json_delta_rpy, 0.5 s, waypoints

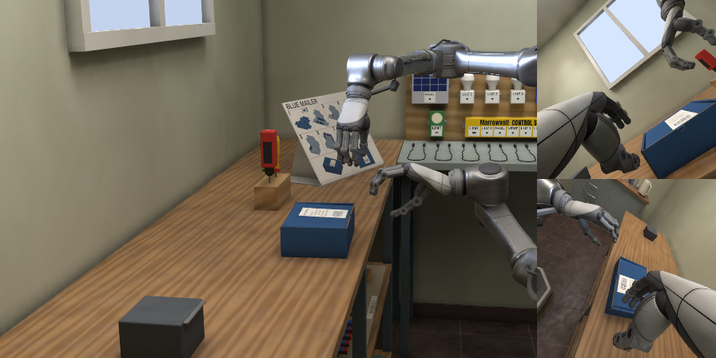R 605 -158 189, -6 -16 -99, 32 93 -17, 54, tips 13 16 135, 25 86 135, 6 86 136, -11 86 132. L 523 95 134, 77 1 -64, -64 -1 -77, 54, tips 13 -16 134, 25 -86 136, 7 -86 135, -11 -87 131. Base. Camera 441 1839 566, 19 -96 -21, -98 -19 -3

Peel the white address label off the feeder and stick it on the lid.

{"done": true}
